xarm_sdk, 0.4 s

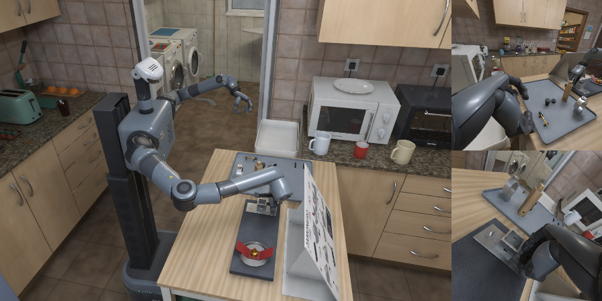R 636 -205 54, 0 0 -100, 1 100 0, 28, tips 17 24 124, 25 68 125, 6 69 125, -13 40 67. L 464 324 222, -1 -66 -75, -98 17 -13, 12, tips 17 -26 108, 26 -66 109, 6 -44 74, -13 -40 66. Base. Camera 552 -1178 1005, -10 82 -56, 99 12 0
right.set_servo_cartesian([636.2, -205.3, 54.4, 180.0, 0.0, 179.3])
right.set_gripper_position(252)
right.move_thumb(16.9, 23.7, 123.9)
right.move_index(25.4, 68.1, 125.1)
right.move_middle(5.6, 69.2, 124.7)
right.move_ring(-13.1, 39.9, 67.1)
left.set_servo_cartesian([463.5, 323.6, 222.3, -170.0, -40.0, -106.2])
left.set_gripper_position(110)
left.move_thumb(17.4, -26.1, 108.1)
left.move_index(25.7, -66.1, 108.9)
left.move_middle(5.6, -44.1, 74.4)
left.move_ring(-13.1, -40.4, 66.3)
base.move(0.0, 0.0, 0.0)

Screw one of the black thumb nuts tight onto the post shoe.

right.set_servo_cartesian([636.7, -204.7, 54.5, 180.4, -0.4, 178.0])
right.set_gripper_position(47)
right.move_thumb(17.5, 42.2, 119.3)
right.move_index(24.1, 57.4, 122.3)
right.move_middle(5.6, 59.5, 121.7)
right.move_ring(-13.1, 39.9, 65.1)
left.set_servo_cartesian([463.6, 324.0, 222.1, -170.0, -40.0, -106.3])
left.set_gripper_position(109)
left.move_thumb(17.4, -26.2, 108.1)
left.move_index(25.3, -66.2, 108.8)
left.move_middle(5.6, -44.1, 74.6)
left.move_ring(-13.3, -40.0, 65.8)
base.move(-0.1, 0.0, 0.0)
